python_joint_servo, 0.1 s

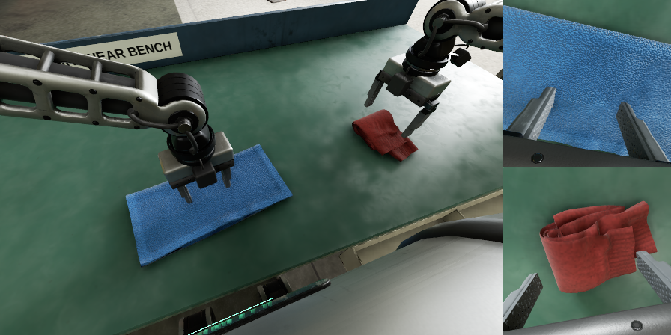R joints 110 85 -119 98 -89 81 -83, 378 -471 287, 0 0 -100, -99 -11 0, 108. L joints 101 8 -115 104 -84 65 99, 350 -19 255, 0 0 -100, 10 -99 0, 71. Torso joints 361. Base. Head -20 54. Camera 108 -25 643, 55 -20 -81, -35 -94 0
right.servo_j([1.921, 1.477, -2.076, 1.715, -1.559, 1.408, -1.454])
right.gripper.move(0.108)
left.servo_j([1.769, 0.132, -2.004, 1.821, -1.471, 1.132, 1.728])
left.gripper.move(0.071)
torso.move(0.361)
base.move(0.000, 0.000, 0.000)
head.move(-0.352, 0.950)

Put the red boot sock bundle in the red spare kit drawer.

right.servo_j([1.901, 1.468, -2.084, 1.706, -1.560, 1.382, -1.452])
left.servo_j([1.765, 0.131, -2.008, 1.819, -1.475, 1.128, 1.738])
